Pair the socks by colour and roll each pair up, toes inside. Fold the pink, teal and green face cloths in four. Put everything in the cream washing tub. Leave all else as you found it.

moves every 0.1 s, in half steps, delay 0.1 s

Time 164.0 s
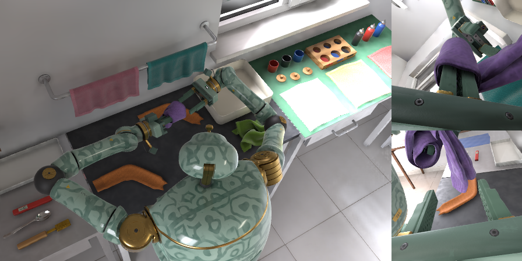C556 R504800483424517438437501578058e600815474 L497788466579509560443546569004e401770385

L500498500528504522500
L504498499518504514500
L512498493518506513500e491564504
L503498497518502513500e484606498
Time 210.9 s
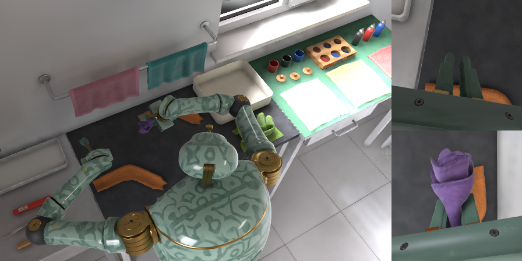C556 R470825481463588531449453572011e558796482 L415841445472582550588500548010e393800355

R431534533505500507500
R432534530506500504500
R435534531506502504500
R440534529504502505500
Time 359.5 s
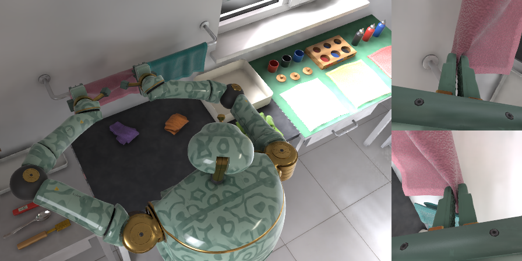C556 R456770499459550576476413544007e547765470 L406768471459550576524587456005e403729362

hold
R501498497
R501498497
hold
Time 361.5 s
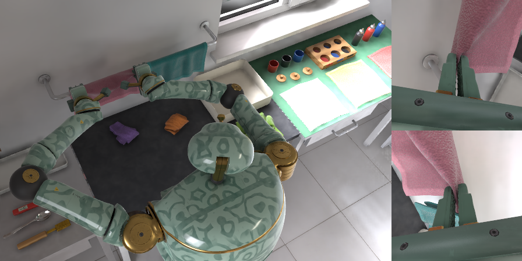C556 R456769498459550576476413544007e547765470 L406768471459550576524587456005e403729362

hold
hold
hold
hold
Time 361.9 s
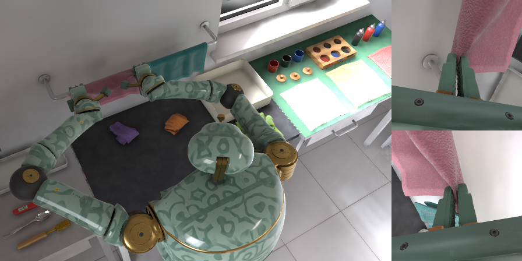C556 R456769498459550576476413544007e547765470 L406768471459550576524587456005e403729362

hold
L502498499
R502494495 L503494497
R503488492497498499500 L505488492
R506480487497498497500 L506480487497500499500
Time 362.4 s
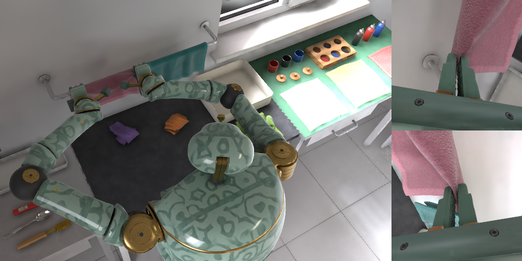C556 R456769498459550576476413544007e547765470 L406768471459550576524587456005e403729362

R510472481495500498500 L508474482495498498500
R512466476495500498500 L510466477492498497500
R512462474494500496500 L512462474492500497500
R515458471492500497500 L513460472492500495500e509470477
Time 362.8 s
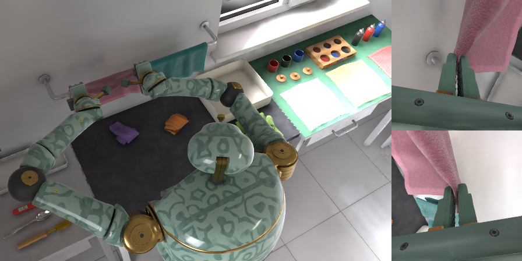C556 R458764495459553574474415547007e546762470 L408763467459553574526585454005e404726360

R516460468492500495500 L516462468492500495500e510468477
R519462467492500495500 L519462465490500495500
R520464462490500495500 L520462462490498495500
R523466459489500494500 L521466460490498495500
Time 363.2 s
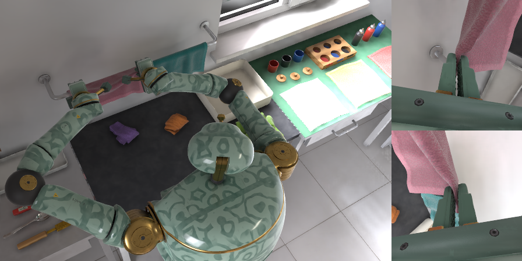C556 R461756488461559571471419551007e545757470 L411755461462559571528581448005e406720355

R525472458489500494500 L522472457489500494500
R524486457489500494500 L524486457486500492500
R525502454486500492500 L526500456486500492500
R525520454486500490500 L527522453485500493500
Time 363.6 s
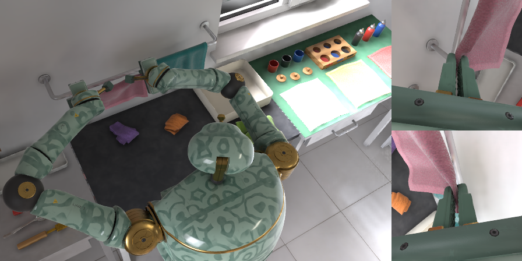C556 R466751480463566566468425557007e545749470 L415750452464566566532575442005e407716350

R526538456486500490500 L525538454485500493500
R522554457484500491500 L522556457484500491500
R520566462484500491500 L520568462486500490500
R517576472486500492500e507532508 L515578473486500492500
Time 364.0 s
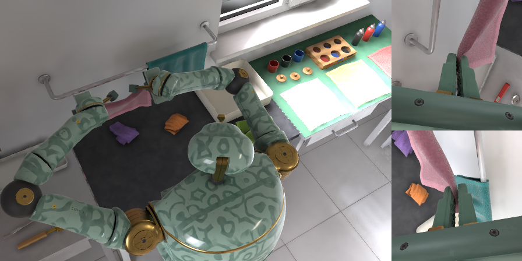C556 R471758470468574559464433565007e548745471 L421757443468574559535567435005e406716346

R513584478489500494500e505548507 L511582479489500494500e492518507
R510588486489500494500e502556506 L509586484489500494500
R508588488489500494500e503560503 L508588486489500494500
R506588489490500495500e504566500 L508590488490500495500
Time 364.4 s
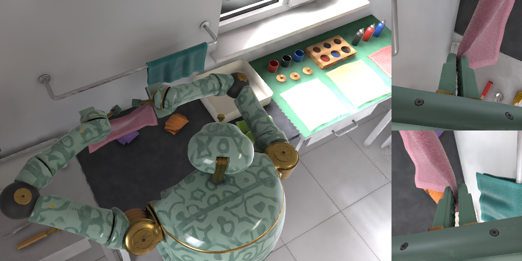C556 R473775466471580552461440570007e550753472 L423774438471580553539560430005e404721347

R505586490492500497500e506564498 L507586491492500495500e485538523
R505586492492500497500e505566496 L506584493494500496500e481552522
R504578494494500496500e506564493 L504578494494500496500
R503574497 L503574497
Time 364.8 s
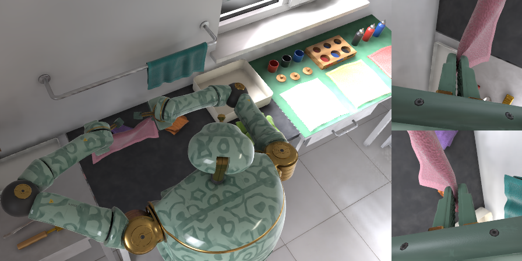C556 R475794464474584547459446574007e551767472 L424793437474584548541554426005e401729351

R501572497497500499500 L501572497497500499500
R501572497497500499500 L501570497497500499500
R502570499497500499500 L502568499e489552515
R500562500497500499500e508528493 L502562499497500499500e490552512
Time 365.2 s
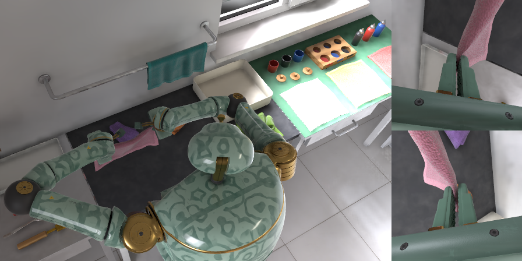C556 R475810463475586545458449575007e552779469 L424808436475586545541552425005e399736356

R500552500e508540486 L501552497e495538510
R502536499e507538485 L502536499499500498500
R503526497 L502526499
R502510499500500500500 L502512499
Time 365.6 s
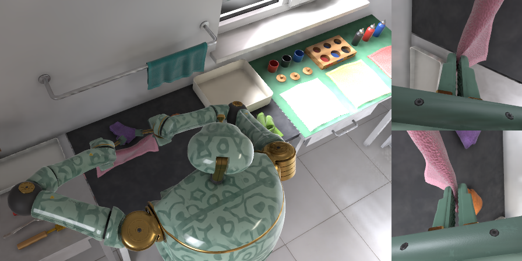C556 R475821463476587544458450576007e554788467 L424820436476586545542551425005e398745358

R500504500
hold
hold
hold
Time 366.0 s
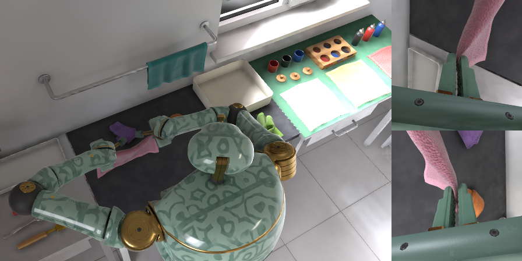C556 R475823463476587544458450576007e555789466 L424821436476586545542551425005e398746359

hold
L499500498
hold
hold
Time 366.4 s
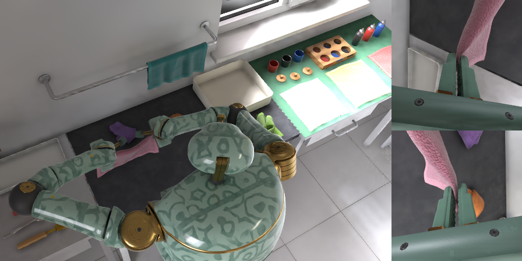C556 R475823463476587544458450576007e555789466 L424821436476586545542551425005e398746359

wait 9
L499498498497502499500
R502498499
L497500499
R503498501 L497500497
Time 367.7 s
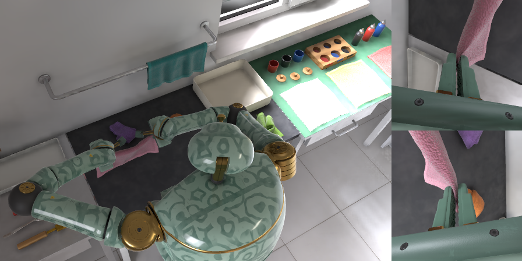C556 R475823463476587544458450576007e555789466 L424821436477587544541550424005e398745358

R503500501 L497500497
hold
L499498498498500501500
hold
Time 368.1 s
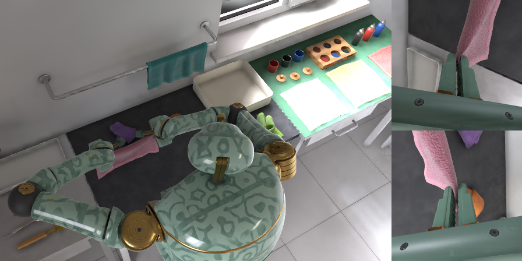C556 R475823464476587544458450576007e555789467 L423822436477587544541550424005e398746358

hold
hold
hold
hold
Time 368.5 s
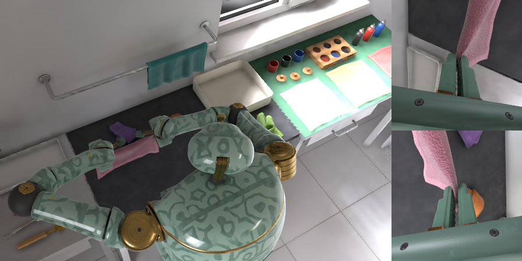C556 R475823464476587544458450576007e555789467 L423821436476587543541549423005e398745358

hold
hold
hold
hold
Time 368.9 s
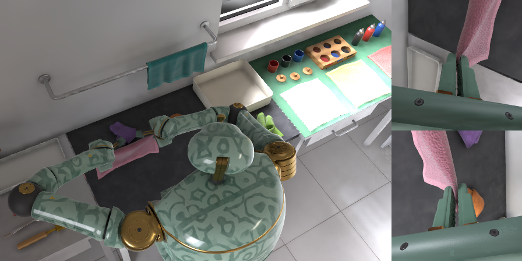C556 R475823464476587544458450576007e555789467 L423821436476587543541549423005e398745358

hold
hold
R500502504500502500500 L497504503
R495506510 L495508508
R491510516 L490514514
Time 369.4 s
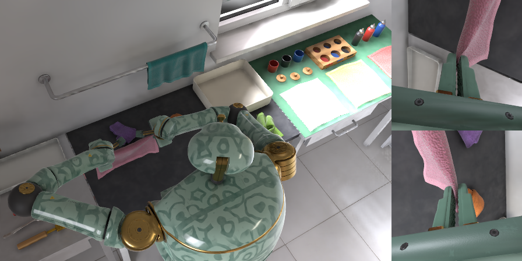C556 R475823464476587544458450576007e555789467 L423822436476587543541549423005e398746358

R490514519 L489518517502500499500
R492520514 L490522512
R497524508 L496524506
R501526497 L501526497
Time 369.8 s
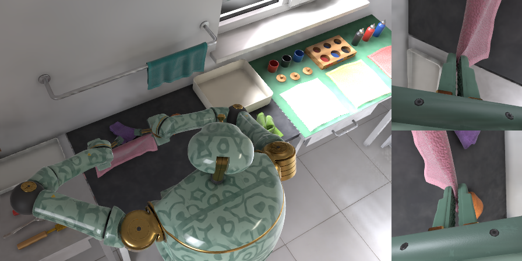C556 R473826467476587544459450576007e555790466 L421826439476587544541550424005e398748360

R506528489 L506528489
R511530479503500501500 L512530480503500501500
R515532473503500503500 L515532473505500502500
R518532469503500503500 L518532468505500502500
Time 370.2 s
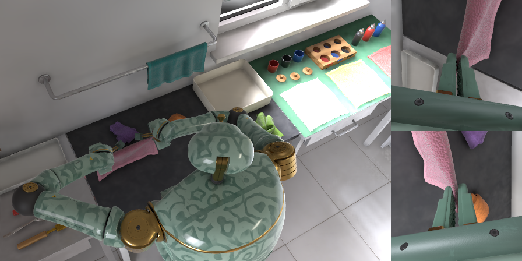C556 R474832466476586544459449576007e556794464 L422832437476586545541551424005e398752360

R519530467505500502500 L521532464
R519530465505500502500 L521530466503500503500e495538481
R519530465505500502500 L519530467505500502500
R519532465505500502500 L519532465506500504500
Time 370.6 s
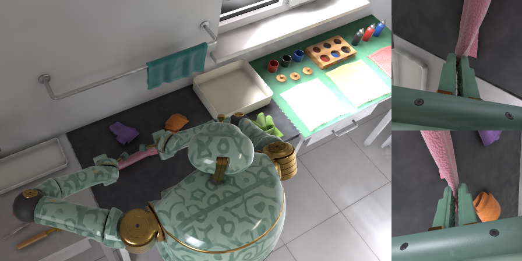C556 R478839459474584547460446574007e559799462 L426838431474584547540554426005e397758357

R519532467506500504500 L519530467508500503500
R519530467506500504500 L519530467508500503500
R519530467506500504500 L519530467505500502500
R517530466507500502500 L518530468506500504500
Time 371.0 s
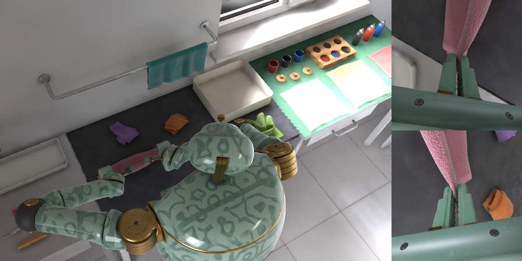C556 R482845452472581551461442572007e561804459 L429845424472581552539559429005e397766354

R518528468507502502500 L518530468508500503500
R518526468505500502500 L518526468e506540476
R518524468506500504500 L518524469505500502500
R516522470 L518522469505500502500
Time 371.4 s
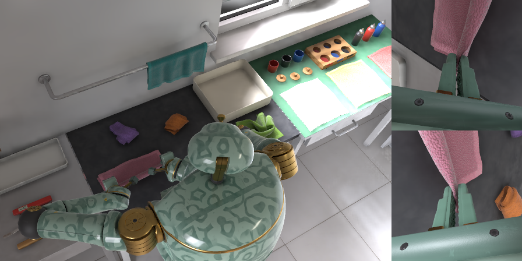C556 R485852445471579554463438569007e563810455 L433851417471578555538562431005e397773351

R516522470503500503500 L516522470505500502500
R516522470505500502500 L516522470505500502500
R517520472 L516520470505500502500
R512514480503500501500 L514516475503500503500
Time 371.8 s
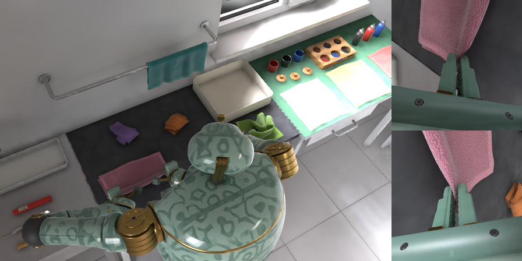C556 R488856439469576557464435567007e564814451 L436856411469576557536565433005e399779348

R505506492 L509512484503500503500
R503502497 L505506492
hold
hold
